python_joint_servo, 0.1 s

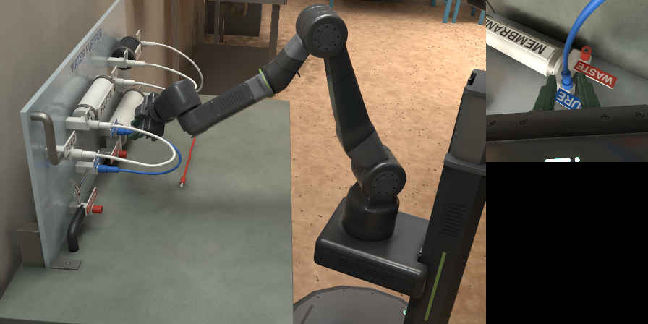R joints -34 34 86 -60 39 40, 668 230 135, 73 -15 -66, -34 76 -56, 30. Torso joints 292. Base. Camera -177 1373 890, 36 -78 -52, -90 -44 5
arm.servo_j([-0.600, 0.592, 1.499, -1.040, 0.676, 0.695])
arm.gripper.move(0.030)
torso.move(0.292)
base.move(0.000, 0.000, 0.000)

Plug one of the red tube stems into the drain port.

arm.servo_j([-0.632, 0.501, 1.546, -0.919, 0.661, 0.570])
